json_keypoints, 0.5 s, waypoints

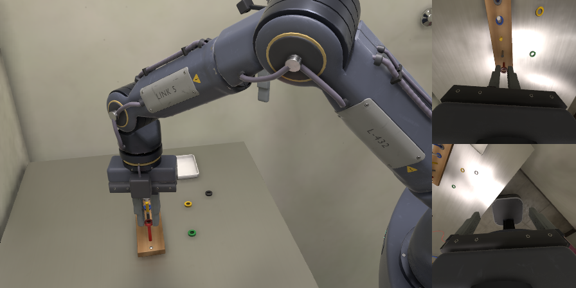R 445 21 1089, 0 0 -100, 0 -100 0, 110. L 538 324 914, 0 0 -100, -82 -57 0, 15. Camera 106 750 1411, 48 -72 -50, -83 -56 0
{"right": {"points": [445.4, 20.7, 1209.1, 445.2, 85.6, 1089.0, 445.3, -44.4, 1089.1]}, "left": {"points": [538.3, 324.6, 1034.3, 523.7, 314.1, 914.4, 552.5, 334.1, 914.3]}}

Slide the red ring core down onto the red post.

{"right": {"points": [445.3, 20.6, 1209.0, 445.1, 85.5, 1089.0, 445.2, -44.5, 1089.1]}, "left": {"points": [538.1, 324.3, 1003.0, 526.0, 315.7, 883.0, 549.7, 332.1, 883.0]}}
